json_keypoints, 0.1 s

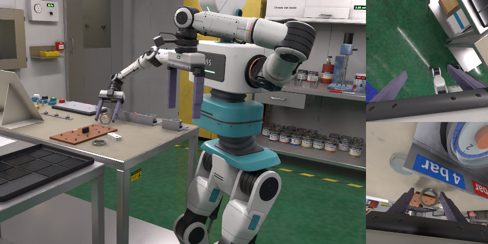R 308 -642 27, 49 56 -67, -76 65 -1, 80. L 382 219 271, 0 0 -100, 0 -100 0, 128. Base. Camera 952 1119 512, -52 -82 -25, -85 52 5
{"right": {"points": [249.8, -709.3, 107.5, 346.0, -674.9, 27.0, 270.3, -609.7, 26.5]}, "left": {"points": [382.1, 218.6, 391.2, 382.1, 144.5, 271.2, 382.0, 292.5, 271.1]}, "base": [0.0, 0.0, 0.000]}

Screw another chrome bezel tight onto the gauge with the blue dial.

{"right": {"points": [250.1, -708.1, 108.5, 345.7, -674.2, 27.1, 270.0, -609.0, 26.7]}, "left": {"points": [382.0, 218.6, 391.3, 382.1, 144.5, 271.3, 382.0, 292.5, 271.2]}, "base": [0.0, 0.1, 0.000]}
